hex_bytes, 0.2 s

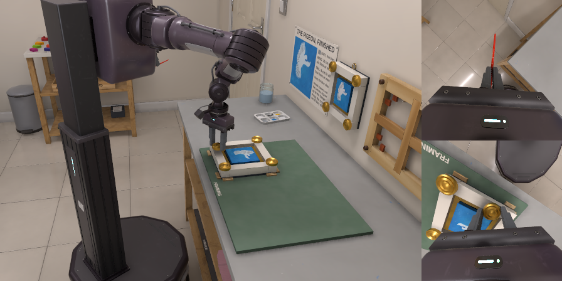R 31 645 1172, 0 100 -1, -73 0 69, 40. L -262 528 1783, 26 91 33, 79 0 -62, 3. Base. Camera 725, 0 47 88, 100 -1 0

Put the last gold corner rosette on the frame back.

6E6986814800800800B938037FC806800800800FFF800800800
